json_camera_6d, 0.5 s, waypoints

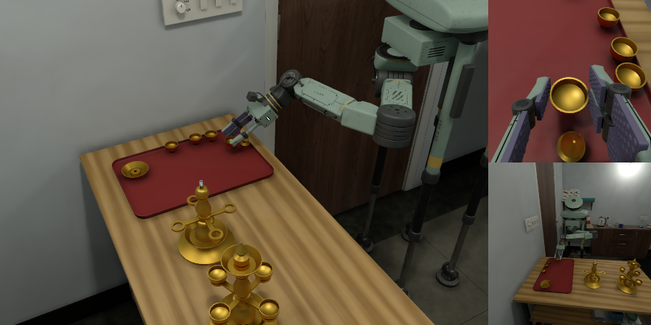R -35 -82 1522, -76 63 13, -37 -60 71, 40. Base. Camera 915, -2 -80 -60
{"arm": {"position": [-0.035, -0.082, 1.522], "rotation": [-0.530, -0.492, -0.690, -0.370, -0.598, 0.711], "gripper": 0.040}, "base": [0.000, 0.000, 0.000]}

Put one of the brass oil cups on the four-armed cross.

{"arm": {"position": [-0.036, -0.055, 1.361], "rotation": [-0.471, -0.413, -0.779, -0.579, -0.522, 0.627], "gripper": 0.028}, "base": [0.000, 0.000, 0.000]}
